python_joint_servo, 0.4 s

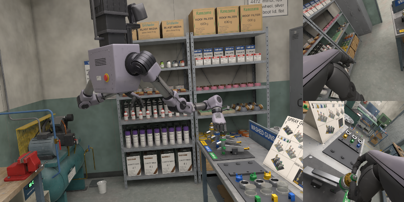R joints 38 -2 48 -28 -111 131, 524 -344 141, 1 1 -100, -69 -72 -2, 7, tips 14 30 109, 22 60 109, 5 45 63, -12 43 55, -28 40 51. L joints -15 48 137 28 -76 34, 401 362 283, 0 0 -100, -100 0 0, 96, tips 15 12 123, 26 -105 124, 5 -106 125, -16 -106 122, -40 -102 103. Torso joints 654. Base. Camera -763 -1224 583, 63 76 -13, 76 -65 -8
right.servo_j([0.658, -0.031, 0.842, -0.482, -1.936, 2.289])
right.gripper.move(0.007)
right.move_thumb(0.014, 0.030, 0.109)
right.move_index(0.022, 0.060, 0.109)
right.move_middle(0.005, 0.045, 0.063)
right.move_ring(-0.012, 0.043, 0.055)
right.move_little(-0.028, 0.040, 0.051)
left.servo_j([-0.269, 0.831, 2.393, 0.483, -1.330, 0.591])
left.gripper.move(0.096)
left.move_thumb(0.015, 0.012, 0.123)
left.move_index(0.026, -0.105, 0.124)
left.move_middle(0.005, -0.106, 0.125)
left.move_ring(-0.016, -0.106, 0.122)
left.move_little(-0.040, -0.102, 0.103)
torso.move(0.654)
base.move(0.000, 0.000, 0.000)

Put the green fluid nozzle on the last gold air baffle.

right.servo_j([0.650, -0.035, 0.854, -0.500, -1.924, 2.249])
right.gripper.move(0.008)
right.move_thumb(0.014, 0.029, 0.109)
right.move_index(0.022, 0.061, 0.110)
right.move_little(-0.027, 0.040, 0.050)
